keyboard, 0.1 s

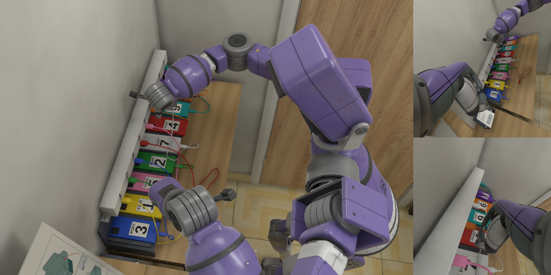R -150 1062 861, -17 98 0, 32 6 94, 5, tips 18 32 106, 18 61 108, 6 44 75, -10 41 66. L -70 814 380, 0 100 0, 58 0 -82, 5, tips 17 -32 106, 18 -62 108, 6 -43 74, -10 -41 66. Base. Camera 2078, 0 82 58, 100 0 0

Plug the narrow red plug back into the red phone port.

R> d8 r2 s13 q5 x1
